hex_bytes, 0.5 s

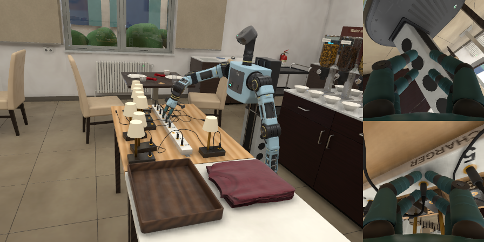R -63 611 1686, -35 94 7, -17 0 -98, 4, tips 18 -10 131, 19 10 131, -19 11 131, -19 -11 131. L 584 993 1542, -12 63 76, -78 -53 32, 17, tips 19 17 131, 19 -17 131, -19 -16 131, -19 17 131. Base. Camera 1465, 2 36 93, 100 -7 0

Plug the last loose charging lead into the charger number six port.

7EE80579F800800800F668008008008008008008007F47F5800800800802803800800800800D79800800800800800800800800800800800800800800800
